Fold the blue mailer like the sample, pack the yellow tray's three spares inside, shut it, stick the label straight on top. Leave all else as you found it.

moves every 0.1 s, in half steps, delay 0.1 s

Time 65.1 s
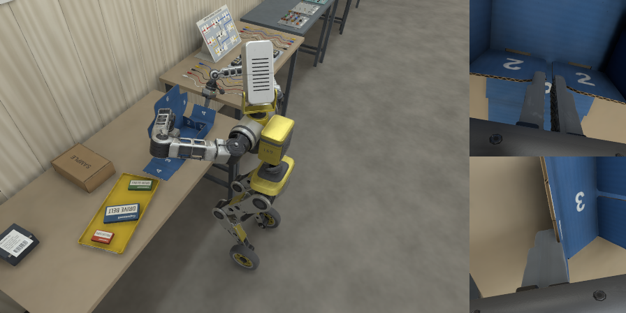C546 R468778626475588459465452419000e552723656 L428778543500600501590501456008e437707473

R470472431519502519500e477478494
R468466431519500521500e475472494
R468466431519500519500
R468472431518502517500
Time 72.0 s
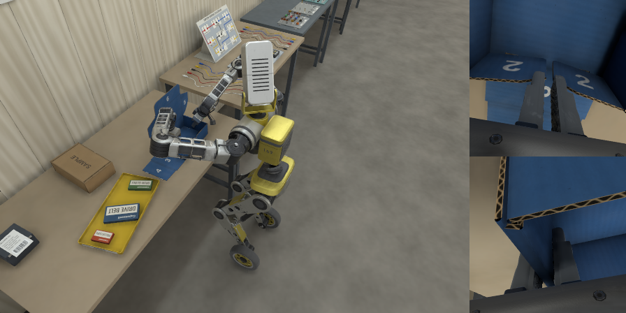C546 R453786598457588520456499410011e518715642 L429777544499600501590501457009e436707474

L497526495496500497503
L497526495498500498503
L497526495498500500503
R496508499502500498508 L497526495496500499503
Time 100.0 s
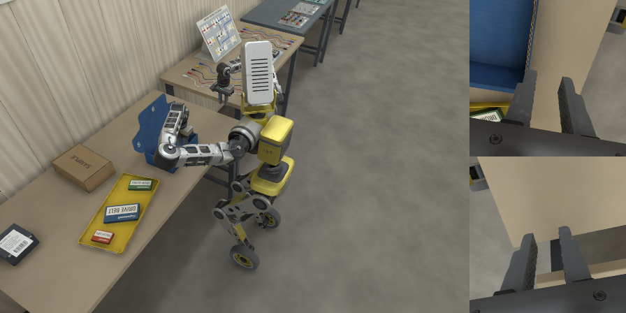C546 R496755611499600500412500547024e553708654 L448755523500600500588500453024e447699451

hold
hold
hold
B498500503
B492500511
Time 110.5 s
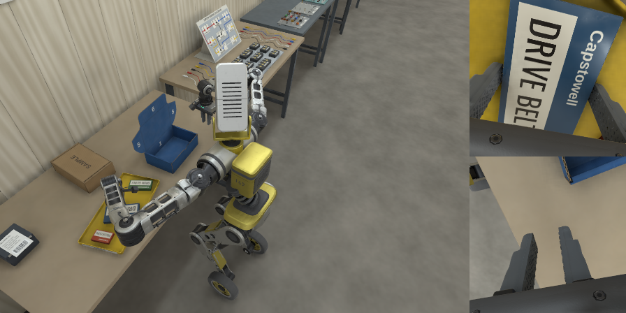C546 R474755568499600500417500555024e535708606 L386791447500600500515500401090e423723387

L500500500500500500495
hold
L500494500
L500462500
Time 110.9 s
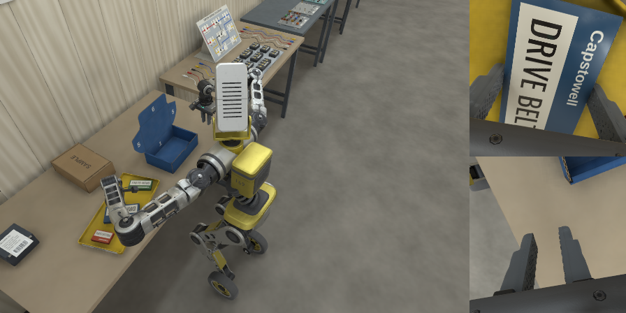C546 R474755568499600500417500555024e535708606 L386791447500600500515500401084e423723387

L502426502500500500495
L504402511
L511400524500498500500
L524422554498482500500e473466530
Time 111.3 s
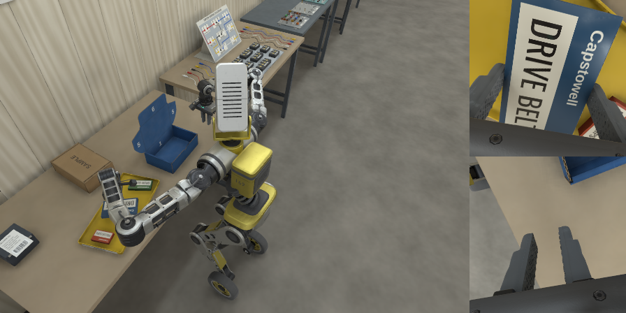C546 R474755568499600500417500555024e535708606 L386778448500600500516500401083e424722386

L539452581498464500500e460456549
L546476600500450500500e454454564
L551490609502442500500e455450574
L550496613502438498500
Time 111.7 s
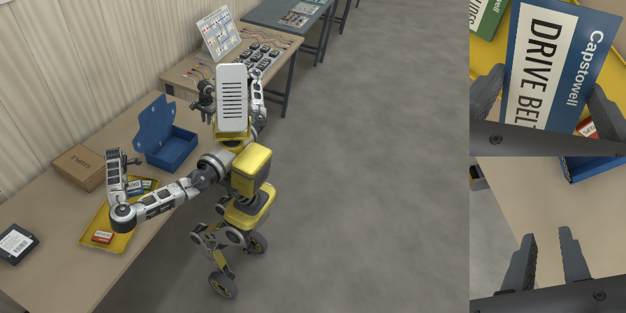C546 R474755568499600500417500555024e535708606 L394766464500600499538499408083e417713396

L552496615502438498500
L552496615502438500500
L552496615502440500500
L552500615502452500500e483464617
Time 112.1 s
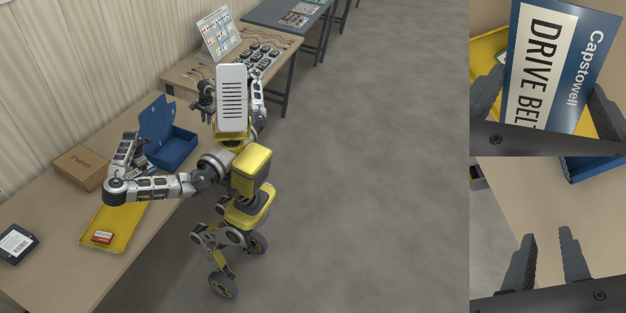C546 R474755568499600500417500555024e535708606 L405765488500600499575500434083e408704416

L552502615502466500500e492470620
L550504615502482500500e500482621
L549508617502494498500e508492623
L549508617
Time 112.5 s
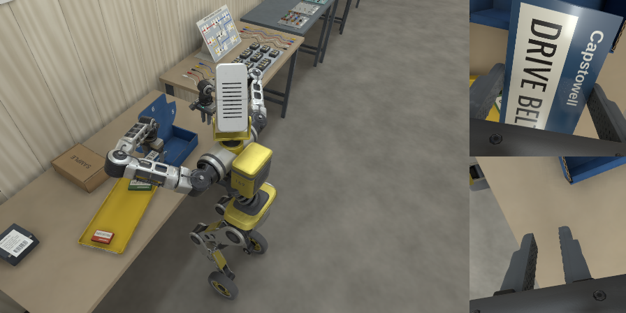C546 R474755568499600500417500555024e535708606 L416765512499600499590500456083e405697443

L549508617
L549508617502500500500
L547508608
L528504569
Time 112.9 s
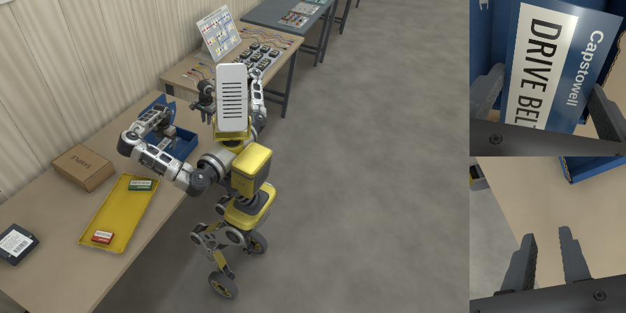C546 R474755568499600500417500555024e535708606 L427767537500600499590499457083e411698469

hold
L496500501
hold
hold
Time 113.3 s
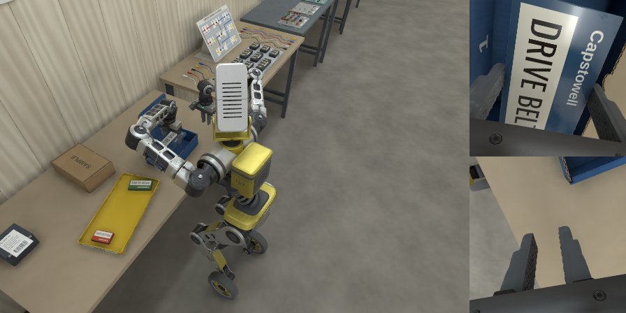C546 R474755568499600500417500555024e535708606 L431767546500600500590500457083e414700477

hold
hold
L498498502
hold
hold
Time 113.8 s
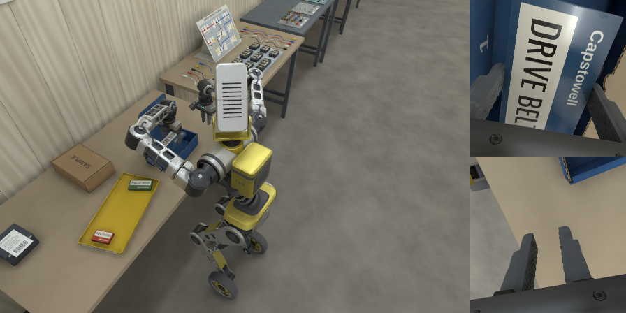C546 R474755568499600500417500555024e535708606 L430767546500600500590500457083e414700477

hold
L500546500
L500590500
L500600500e496542516
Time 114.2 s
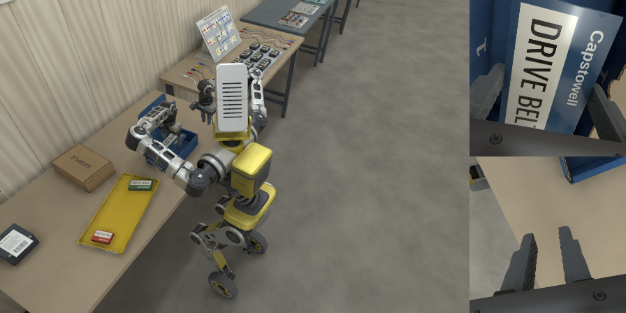C546 R475755568499600500417499555024e535708606 L430771546500600500590500457083e414702477

L500580500
L502558500
L500540500
L500520500
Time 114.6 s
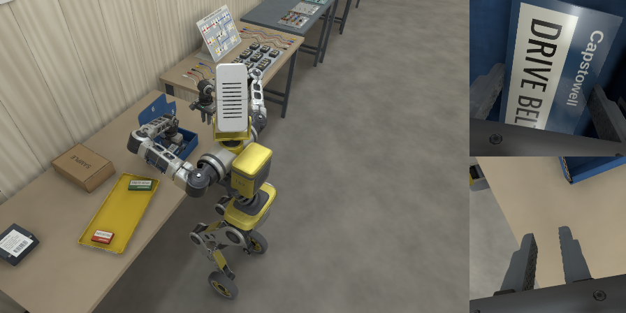C546 R474755568499600500417500555024e536708606 L430790546500600500590500457083e413710480

L500508500500500500515
hold
hold
hold
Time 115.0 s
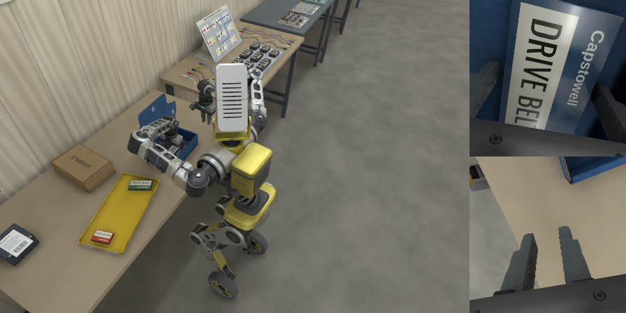C546 R474755568499600500417499555024e535708606 L430792546500600500590500457098e413712481

L500492500
L500462500
L500430498
L499416492
L496416483
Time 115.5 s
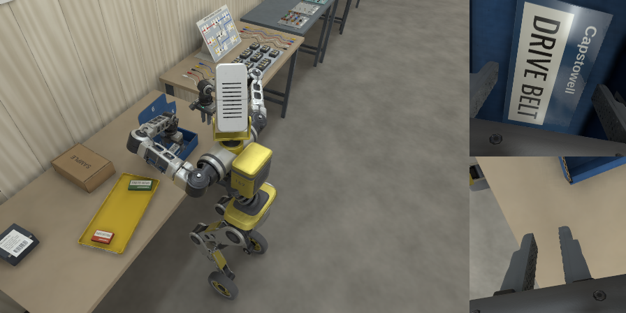C546 R474755568499600500417500555024e535708606 L430784546500600500590500457098e413708479

L487424462
L475434438
L462460415
L454484400e473484397
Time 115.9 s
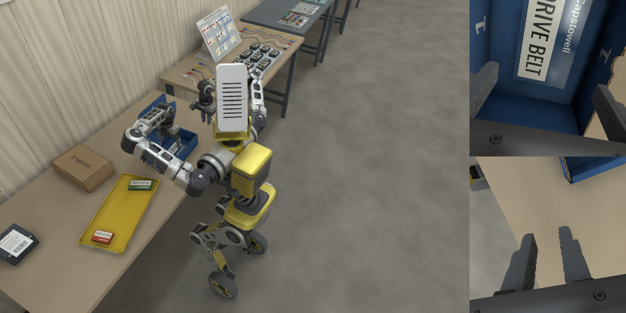C546 R474755568499600500417500555024e536708606 L428767538500600500590500457098e411699469

L451496394e478492392
L451496394e484500388
L449496393e490508387
L445496397e498514389
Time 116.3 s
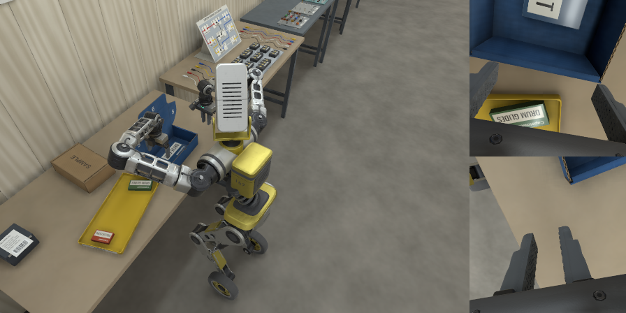C546 R474755568499600500417500555024e536708606 L419765518500600501590500457098e406697445

L433498405e505520402
L420500415e509524414
L415502421e511524427
L418502425498502500500
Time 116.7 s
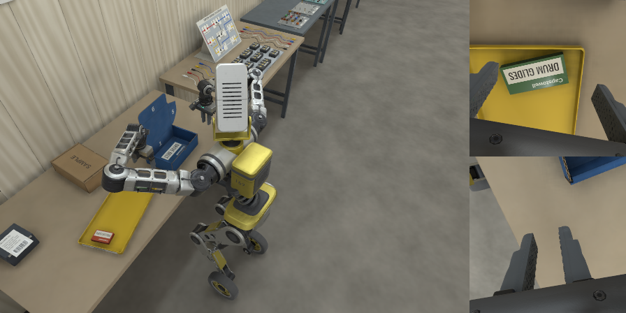C546 R474755568499600500417500555024e536708606 L403764495500600501590500456098e406701423

L445502445500516502500
L478504470500534502500
L507506495498550500500
L525508508498558500495
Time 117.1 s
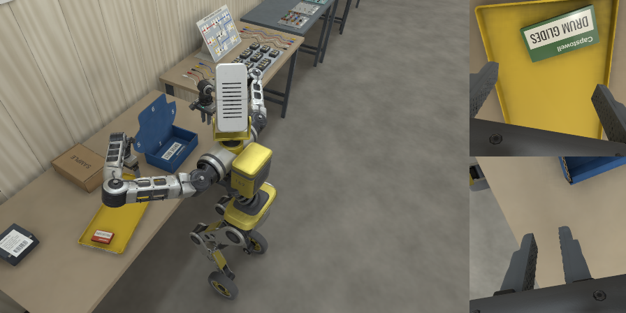C546 R474755568499600500417500555024e536708606 L391765483500600501584500446098e408706413

L534508513500562500500
L534506513500564500495e499494508
L532508513500564500500
L532508513500564500495
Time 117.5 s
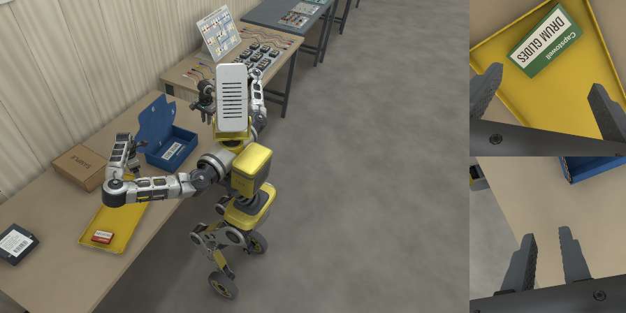C546 R474755568499600500417500555024e535708606 L396766484500600500556500417090e408706414

L534508513500564500500
L532508513500558500495
L519504507500536500500
hold
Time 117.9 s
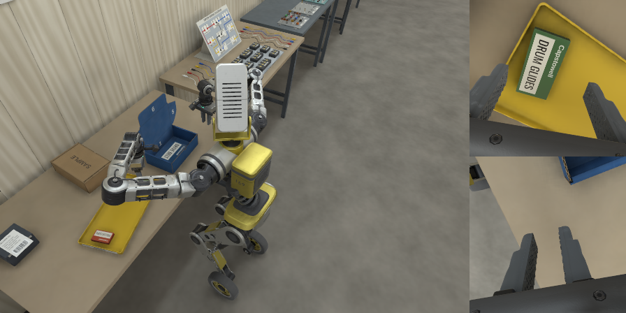C546 R474755568499600500417500555024e535708606 L404768488500600500507500400080e407706416

hold
L500500500
L496506499
L472536498
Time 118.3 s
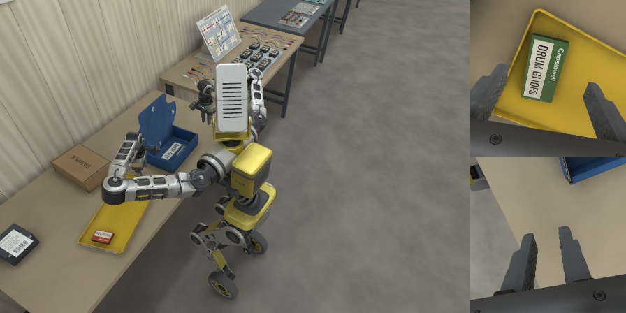C546 R474755568499600500417500555024e535708606 L405768488500600500501500400080e407707416

L450570497500500500495e491526503
L454584495e491526507
L472578498
L488564498500500500495
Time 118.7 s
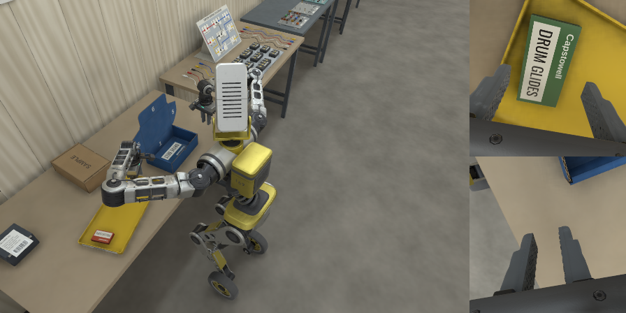C546 R474755568499600500417500555024e535708606 L397783487500600500501500400075e405711417

L496548499
L499526504
L499508506502500500495
hold
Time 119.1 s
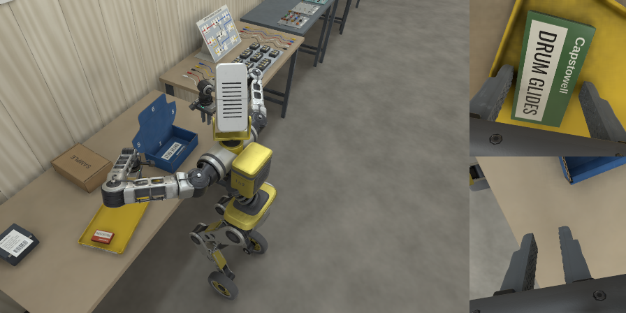C546 R474755568499600500417500555024e535708606 L396791487500600500501500400065e404715419

L500500500500500500495
hold
L500500500500500500495
hold
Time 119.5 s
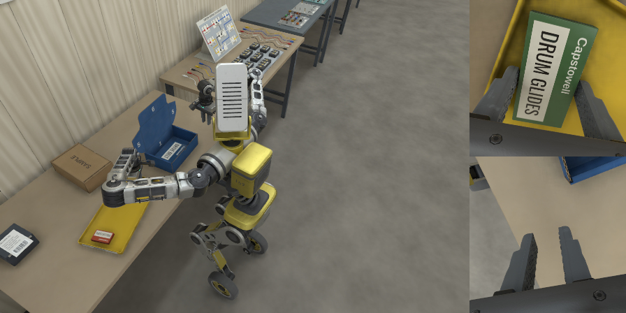C546 R474755568499600500417500555024e535708606 L396791488500600500501500400060e404715419

L500500500500500500495
hold
L500492500500500500495
L500460500
L500424500
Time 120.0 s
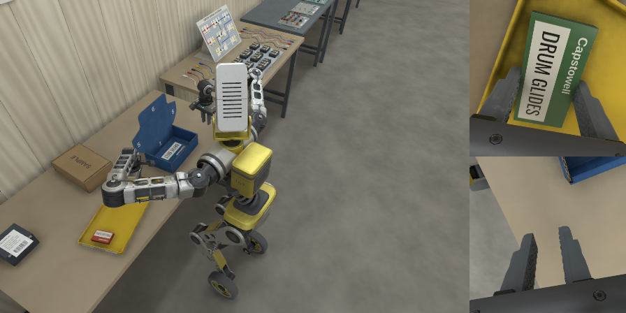C546 R474755568499600500417500555024e535708606 L396791488500600500501500400054e404715419

L498398500e512460490
L496394497500496500500
L493422493500476500500
L489460490498454500500
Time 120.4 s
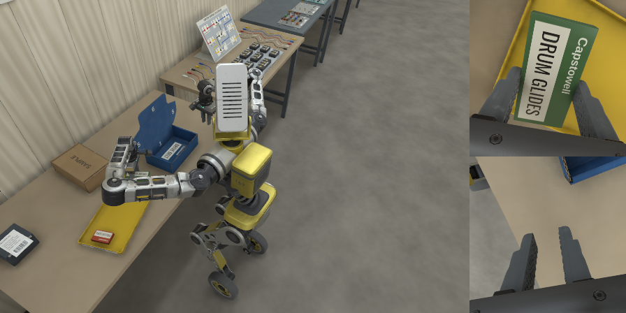C546 R474755568499600500417500555024e535708606 L395771487500600500502500400053e406708416

L485484490498440500500
L483492489500434500500
L484496487500432500500e505494491
L486496488500430500500e505492493
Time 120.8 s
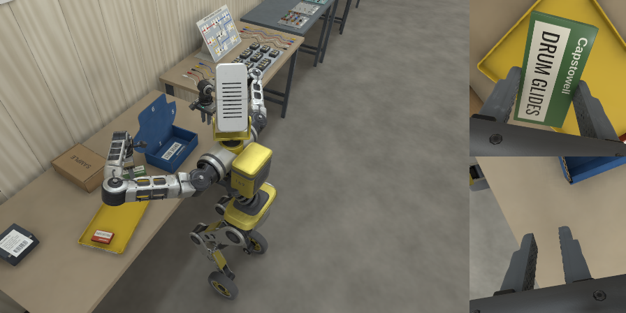C546 R474755568499600500417500555024e535708606 L393765486500600500536500407053e407707415

L485496490500430500500e505492491
L489496492500434500500
L511498510500448500500
L537498534500464502500
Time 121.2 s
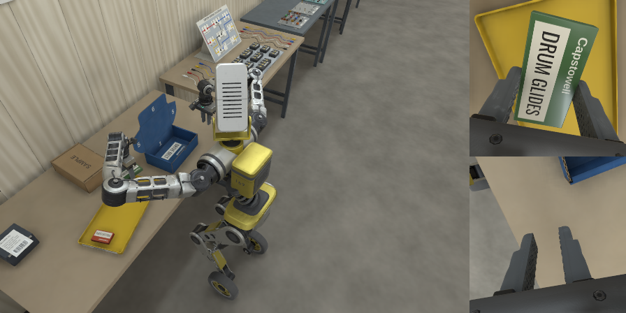C546 R474755568499600500417500555024e535708606 L390764483500600500581500442053e408705413

L566498562500482502500
L585500579500494500500
L588502590e489472587
L583502595e493472600
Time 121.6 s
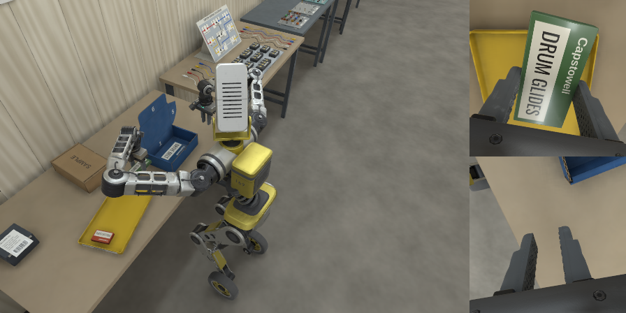C546 R474755568499600500417500555024e535708606 L402764495499600500590500457053e406702423

L569504605e499480613
L556508613e506488620
L551508617
L551508619
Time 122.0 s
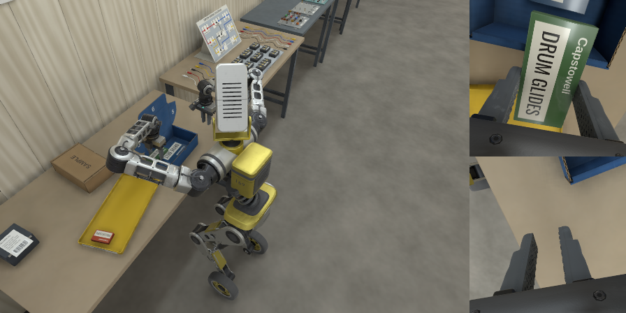C546 R474755568499600500417500555024e535708606 L418765517500600499590500457053e406697448

L551508617
L546506610
L528504569
L509502524
